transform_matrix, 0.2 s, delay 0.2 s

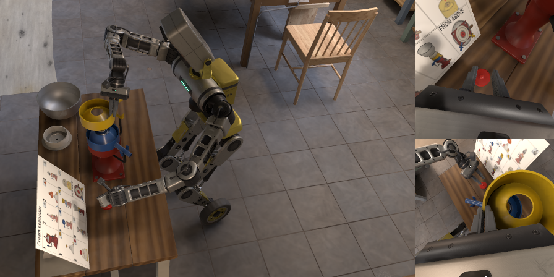R 449 -24 370, 36 44 -82, 79 -61 2, 4. L 582 166 88, 11 -65 -76, -99 -17 0, 32. Base. Camera 802 1161 1643, -39 -53 -76, -86 50 9
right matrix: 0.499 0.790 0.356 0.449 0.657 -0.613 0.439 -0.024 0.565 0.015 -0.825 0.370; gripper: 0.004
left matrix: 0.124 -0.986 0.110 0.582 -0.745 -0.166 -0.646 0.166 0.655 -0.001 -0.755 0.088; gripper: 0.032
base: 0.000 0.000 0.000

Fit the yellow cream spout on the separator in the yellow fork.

right matrix: 0.465 0.821 0.331 0.441 0.683 -0.570 0.457 -0.009 0.564 0.014 -0.826 0.337; gripper: 0.000
left matrix: 0.124 -0.986 0.110 0.582 -0.745 -0.166 -0.646 0.166 0.655 -0.002 -0.755 0.088
